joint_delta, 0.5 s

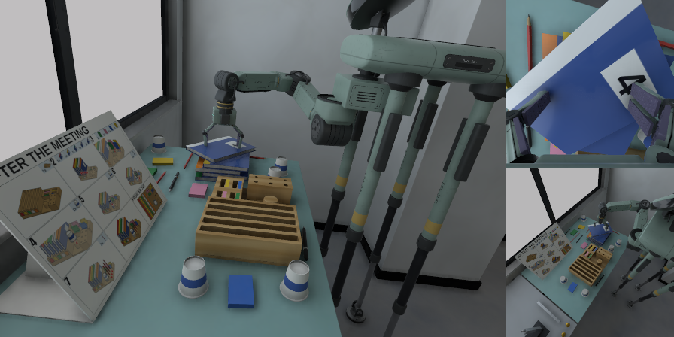R joints 78 103 -80 123 -73 91 122, 603 -99 862, 0 0 -100, -97 -25 0, 116. Torso joints 585. Base. Camera 460 983 1269, 1 -91 -41, -99 -6 10

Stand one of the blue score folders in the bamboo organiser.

R514515487496505482628499 B500500500
